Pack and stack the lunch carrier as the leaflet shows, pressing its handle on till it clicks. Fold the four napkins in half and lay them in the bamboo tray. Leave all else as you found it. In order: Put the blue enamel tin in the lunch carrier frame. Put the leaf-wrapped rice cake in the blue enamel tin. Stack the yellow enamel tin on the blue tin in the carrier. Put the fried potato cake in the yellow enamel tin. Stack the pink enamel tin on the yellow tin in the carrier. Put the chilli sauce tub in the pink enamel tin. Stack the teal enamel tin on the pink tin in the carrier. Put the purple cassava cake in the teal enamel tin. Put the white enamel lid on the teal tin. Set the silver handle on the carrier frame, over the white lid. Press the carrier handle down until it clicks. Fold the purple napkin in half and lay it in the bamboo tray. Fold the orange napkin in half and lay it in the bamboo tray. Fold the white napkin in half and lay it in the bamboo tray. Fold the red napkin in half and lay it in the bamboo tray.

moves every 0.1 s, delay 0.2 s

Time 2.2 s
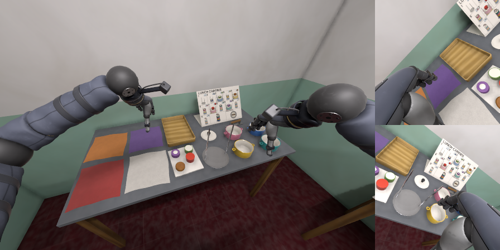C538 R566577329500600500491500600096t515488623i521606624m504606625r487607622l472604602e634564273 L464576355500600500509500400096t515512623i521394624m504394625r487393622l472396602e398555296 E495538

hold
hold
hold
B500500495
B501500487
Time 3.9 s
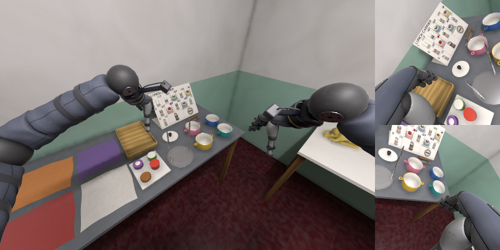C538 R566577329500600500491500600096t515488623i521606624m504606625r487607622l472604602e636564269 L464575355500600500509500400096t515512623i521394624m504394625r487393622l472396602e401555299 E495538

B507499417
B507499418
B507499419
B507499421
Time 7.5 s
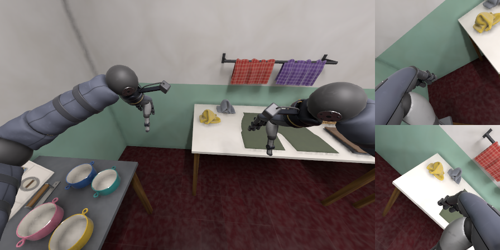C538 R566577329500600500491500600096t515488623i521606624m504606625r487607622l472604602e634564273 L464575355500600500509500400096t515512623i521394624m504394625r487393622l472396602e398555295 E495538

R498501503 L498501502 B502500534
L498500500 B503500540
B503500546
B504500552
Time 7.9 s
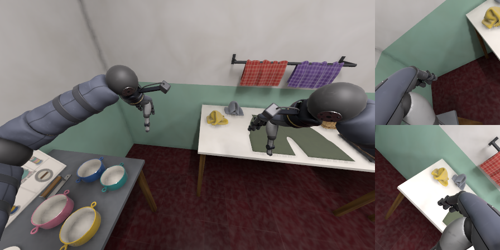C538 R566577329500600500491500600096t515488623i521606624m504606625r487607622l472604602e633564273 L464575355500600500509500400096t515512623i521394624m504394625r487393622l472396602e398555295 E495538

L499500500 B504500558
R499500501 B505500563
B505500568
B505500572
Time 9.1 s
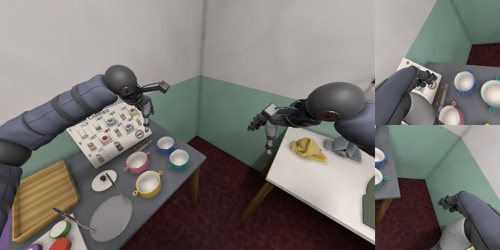C538 R565577330500600500491500600096t515488623i521606624m504606625r487607622l472604602e631564278 L463575355500600500509500400096t515512623i521394624m504394625r487393622l472396602e395555292 E495538

B506500582
B506500579
B506500576
B505500572
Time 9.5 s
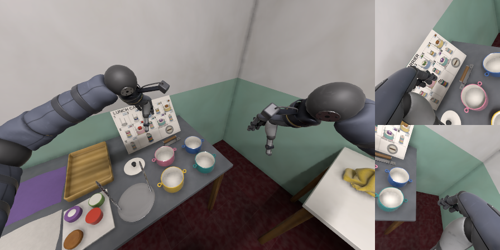C538 R565577329500600500491500600096t515488623i521606624m504606625r487607622l472604602e631564278 L463575355500600500509500400096t515512623i521394624m504394625r487393622l472396602e395555292 E495538

B505500568
L501500499 B505500563
B505500557
B504500551
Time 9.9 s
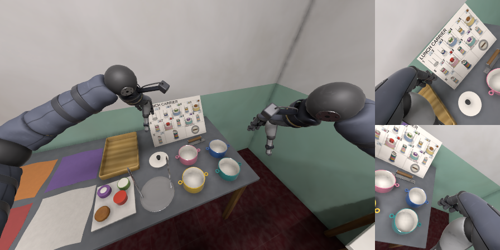C538 R565577330500600500491500600096t515488623i521606624m504606625r487607622l472604602e633564274 L463575355500600500509500400096t515512623i521394624m504394625r487393622l472396602e398555295 E495538

R501500499 L501499500 B503500545
B503500538
L501499499 B503500531
B502500524
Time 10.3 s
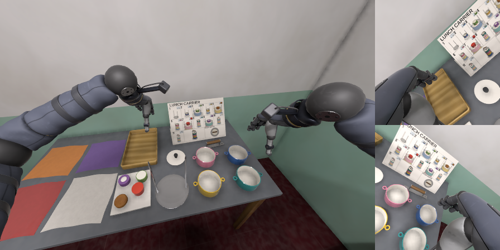C538 R566577329500600500491500600096t515488623i521606624m504606625r487607622l472604602e634564274 L463575355500600500509500400096t515512623i521394624m504394625r487393622l472396602e398555295 E495538

R501500500 B501500516
R502500499 L502500500 B501500508
hold
hold
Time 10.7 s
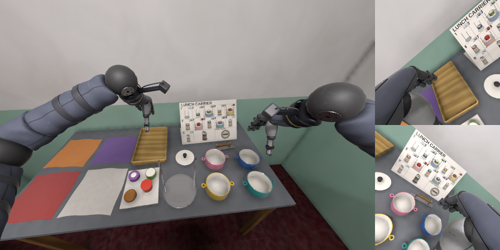C538 R566577329500600500491500600096t515488623i521606624m504606625r487607622l472604602e634564273 L464575355500600500509500400096t515512623i521394624m504394625r487393622l472396602e398555295 E495538

hold
L499500500
hold
hold
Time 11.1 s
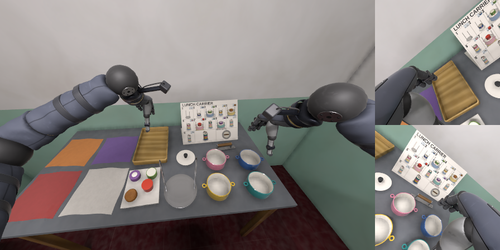C538 R566577329500600500491500600096t515488623i521606624m504606625r487607622l472604602e634564273 L464575355500600500509500400096t515512623i521394624m504394625r487393622l472396602e398555295 E495538

hold
E498507
E494527
E488551
E485565
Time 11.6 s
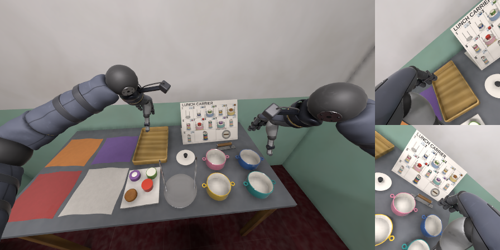C538 R566577329500600500491500600096t515488623i521606624m504606625r487607622l472604602e634564273 L464575355500600500509500400096t515512623i521394624m504394625r487393622l472396602e398555295 E495538

E487556
hold
hold
hold
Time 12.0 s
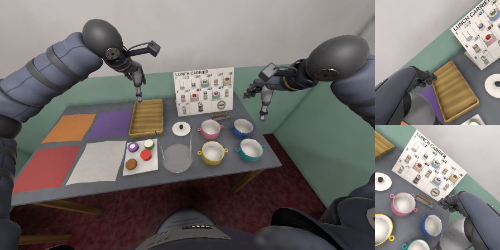C551 R561572335500600500486500599096t515488623i521606624m504606625r487607622l472604602e631559282 L457571355500600500514500401096t515512623i521394624m504394625r487393622l472396602e395551293 E492551

hold
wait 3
Rt500499500i500502500
Rt500493497i500508496m500504498r500502499
Rt500485492i500515492m500513493r500509495l500505497
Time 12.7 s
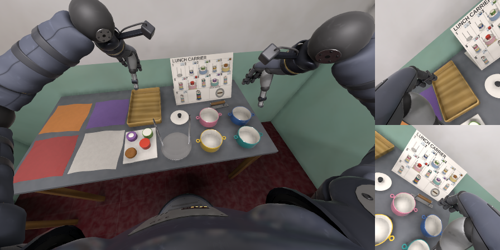C554 R560571336500600500485500599096t515488623i521606624m504606625r487607622l472604602e631558284 L456570356500600500515500401096t515512623i521394624m504394625r487393622l472396602e394550292 E491554

Rt501481488i500520487m500516489r500517489l499509494
Rt498483487i500519485m500515488r500518487l498516486
Rt499490491m500511491r500511491l498516485
Rt500495495m500508494r500508493
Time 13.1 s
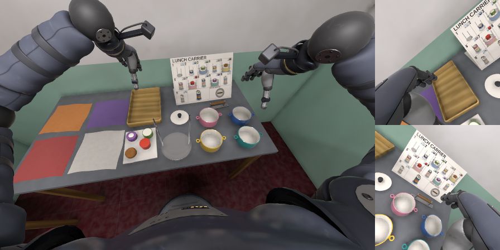C554 R560571336500600500485500599096t516471614i521622616m504620617r487619614l471610598e631558284 L456570356500600500515500401096t515512623i521394624m504394625r487393622l472396602e394550292 E491554

Rt501498498r500505496l499506493
Rm500502498l499503497
R501501501t500500499m500501499
R502504503
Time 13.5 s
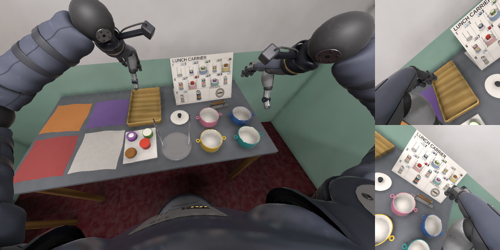C554 R560571336500600500485500599096t515463607i521630607m504630609r487630605l470624585e631558284 L456570356500600500515500401096t515512623i521394624m504394625r487393622l472396602e394550292 E491554

R505509507500501500500
R508515511500502500500
R512522517500502500500t500501501i500499501m500499501r500499501l500500501
R515528522500502500500
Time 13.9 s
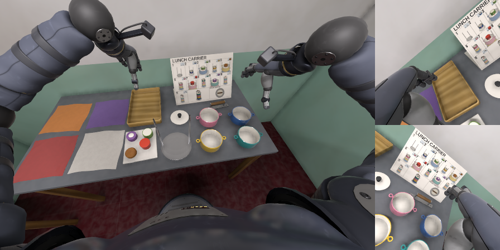C554 R561574339500600500486500599096t515464606i521630607m504630608r487631605l469625583e631559283 L456570356500600500515500401096t515512623i521394624m504394625r487393622l472396602e394550292 E491554

R517532525500503500500t500502502i500499501l501499501
R519535528501504500500t500505504i500497502m500498501
R520536529501504500500t500501501i500498501m500499500r500499501l500500499
R520536529501504500500i500499500m500499501
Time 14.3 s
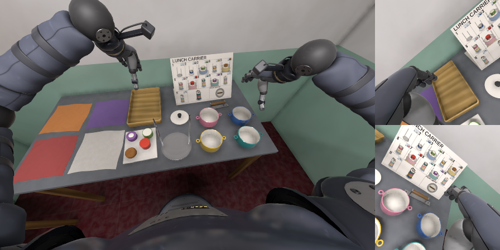C554 R568587348500600499490501599096t515465607i521628608m504629609r487630606l470623586e633560279 L456570356500600500515500401096t515512623i521394624m504394625r487393622l472396602e394550292 E491554

R520537529501503500500t500500499i500500501r500499501l500501499
R520537529501503500500t500504503i500498502m500499501
R519537529500504500500t500501501i500501500m501500500r500499501
R519537529500504500500t500506504i500497501m500498501
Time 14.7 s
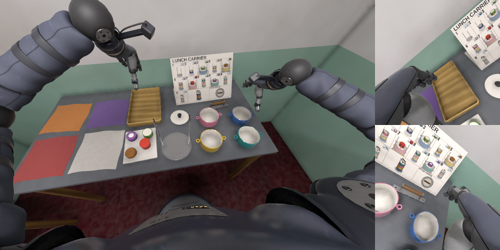C554 R578605363500600500496500600096t515467609i521627610m504628610r487629607l470622587e633565278 L456570356500600500515500401096t515512623i521394624m504394625r487393622l472396602e394550292 E491554

R518538529501503500500t500499499i500499500m500499500r500498501l500499501
R517539527501503500500t500503502i500496502m500498501
R513541521501503500500t500498499i500501499m500501500r500498501l500499501
R507542515t500507504i500497502m500498501r500499501e491515507
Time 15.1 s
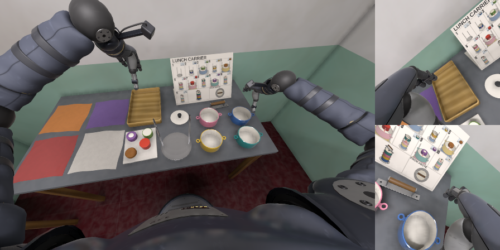C554 R585619374500600499500501600096t515470611i521625611m504626611r487627608l470622587e630571281 L456570356500600500515500401096t515512623i521394624m504394625r487393622l472396602e394550292 E491554

R503539510t500499500i500502499m500501500r500499501l501499501e492513506
R501532506t500505504i500498502m500498501
R500524503t500513507i500493504m500496502
R499515502t500498499i500501500m500499500
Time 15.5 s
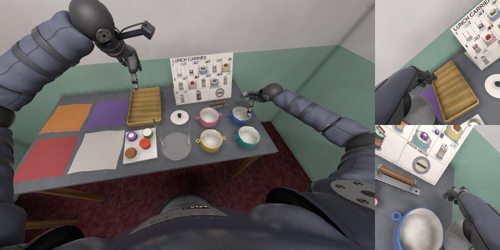C554 R588637380500600500502500600096t515472613i521624611m504626611r488626609l471621588e626577284 L456570356500600500515500401096t515512623i521394624m504394625r487393622l472396602e394549292 E491554

R499508501t500504502i500498501m500498501
Rt500489494i500504498m500502500
R500500500i500502499m500501501
hold
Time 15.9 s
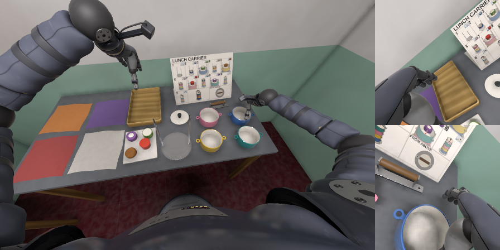C554 R588643380500600500502500600096t515476616i521621613m504624613r488626609l471621588e624581285 L456570356500600500515500401096t515512623i521394624m504394625r487393622l472396602e394549292 E491554

hold
hold
R500503500r500499501
R500506500l500500501
R500513500t500501501m500499501
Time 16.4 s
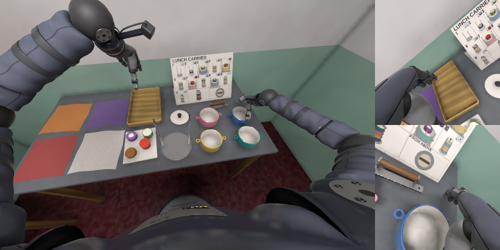C554 R588643381500600500502500600096t515469611i521624612m504625613r488626609l471621588e624581285 L456570356500600500515500401096t515512623i521394624m504394625r487393622l472396602e394549292 E491554

R500518500t500501500m500499500
R500521499t500504502i500498501m500498500
R500520500t500501500i500501500m500499500
R500515500t500504502i500498501m500499501l500501499
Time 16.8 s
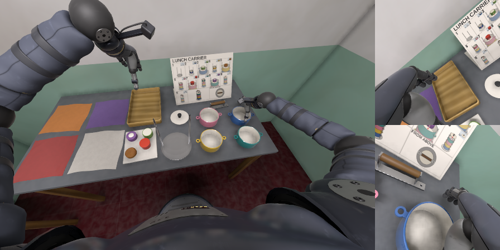C554 R588648381500600500502500600096t515469612i521624612m504624614r488625610l471619590e623583285 L456570356500600500515500401096t515512623i521394624m504394625r487393622l472396602e394549292 E491554

R499508500t500509505i500495502m500497501
R500504500t500506504i500497502m500498501r500494504l501496503
Rt500503502i500500501m500500501l501496504
Ri500501499m500501500
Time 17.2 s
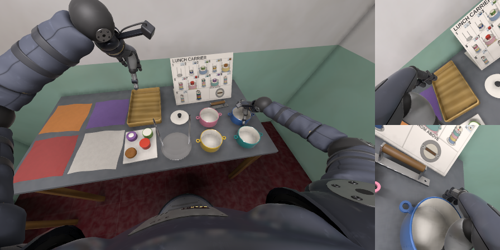C554 R588654381500600500502500600096t515471613i521621613m504622614r488625610l471620590e621586286 L456569356500600500515500401096t515512623i521394624m504394625r487393622l472396602e394550292 E491554

Rt500497498i500502498m500502499r500504497l499504497
Rt500497498i500497503m500497503r500498502l500496503
Rt500498499i500492507m500489508r500490507l500488509
Ri500490508l500488509
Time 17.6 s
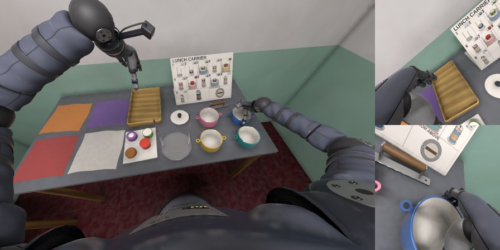C554 R588654381500600500502500600096t515471613i521621613m504622614r488620613l472617593e621586286 L456570356500600500515500401096t515512623i521394624m504394625r487393622l472396602e394550292 E491554

Ri500487508m500488507r500489506
R500501499t500504502i500497500m500502498r500499501l499504497
Rt500506504i500496500m500504497
Rm500504497
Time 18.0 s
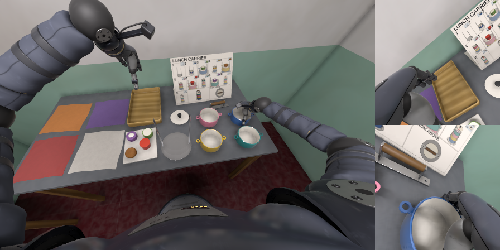C554 R588654381500600500502500600096t515468611i521617619m504611623r488610620l472602603e621586286 L456570356500600500515500401096t515512623i521394624m504394625r487393622l472396602e394550292 E491554

Rt500502501i500497501
Rt499502500i500494503m500498501r500498501l500502499
hold
hold
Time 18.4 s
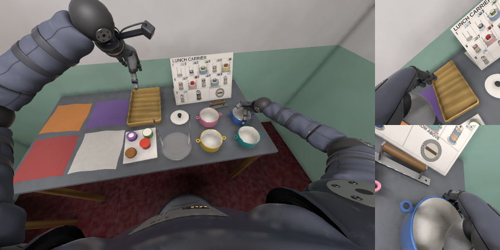C554 R588654381500600500502500600096t516474615i521615618m504615620r488611620l472605602e621586286 L456570356500600500515500401096t515512623i521394624m504394625r487393622l472396602e394550292 E491554

Rt499501501i499493503m500499501r500497501
Lr500502500
Rt498502502i499492504m500498501 Li501500500m501500500r500520501l501508504
Li502500500r501552487l503537506
Rt499504501i500490504m500498500r500497501 Li502500500m502500500r502562457l507561486
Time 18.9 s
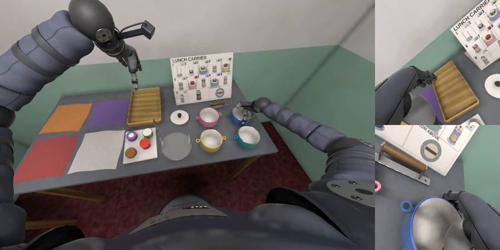C554 R588654381500600500502500600096t516475616i521615619m504613621r488610620l472606601e621586286 L456570356500600500515500401096t515512623i521394624m504394625r488395622l472396602e394550292 E491554

Lr502541447l506553460
Rt499504501i499488504m500497500r501496501 Ll505526456
Lr501501488
Rt498504502i499487505m500496501r501495501 Lr500500498
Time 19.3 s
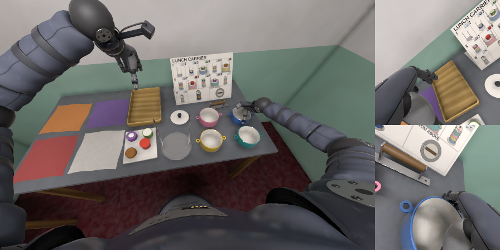C554 R588654381500600500502500600096t516478617i521614619m504612621r488609620l472606601e621586286 L456570356500600500515500401096t515512623i523394624m506394625r490460571l479462571e394550292 E491554

Lr500500498
R500498500t498505502i499486505m500495502 L499501500500501500500r500499497l500500498
R500493500 L498502499500503500500t500499500i501501500m500501500r500500498
R500484500 L497504498500506500500r500500498l500500498
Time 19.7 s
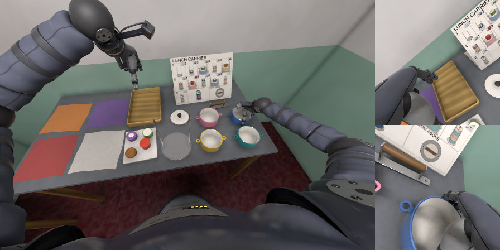C554 R588654381500600500502500600096t515479617i521614619m504612621r488608620l472606601e621586286 L456570356500600500515500401096t515512623i523394624m506394625r490460568l479462563e394550292 E491554

R500474500 L495506497500509500500t500498501i500502501m500503500r500500499l500499498
R499466499 L492508495500512500500t500498501m500502500
R497459498 L491510494500515500500t500497501i500503501m500503500
R491455496500499500500 L490511494500517500500
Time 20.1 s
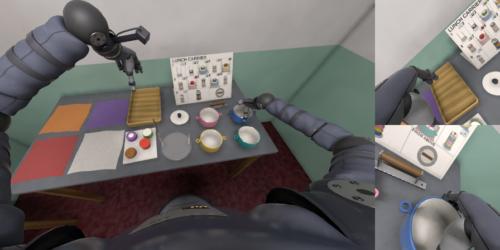C554 R588646380500600500502500600096t515478617i521613620m504611622r488608620l472607601e623583285 L454572355500600500504500400096t515511623i524396625m506396625r490460566l479461560e392551290 E491554

R484456492 L489512494500518499500t500497501i500503500m500503500
R475460488500498500500e503487503 L489512494500518499500t500491502i500503501m500504501r500500499l500500499
R469464485499497500500 L489512494500518500500t500497500i500502500m500503500r500501500
R467466484499496500500 L490512494500518500500t500492502i500504501m500504501r500500499
